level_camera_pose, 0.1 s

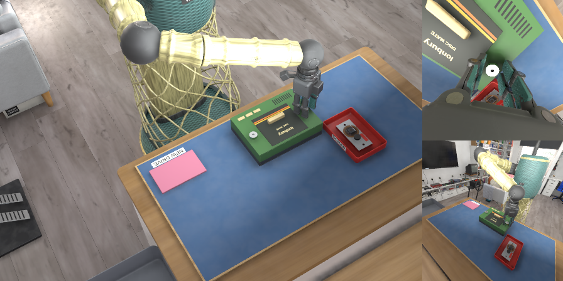R 181 1331 1153, -1 100 0, 60 0 80, 35. Camera 1429, -7 79 61, 100 9 0
R545833538499600500560500580035

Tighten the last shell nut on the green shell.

R545833538499600500519500598035
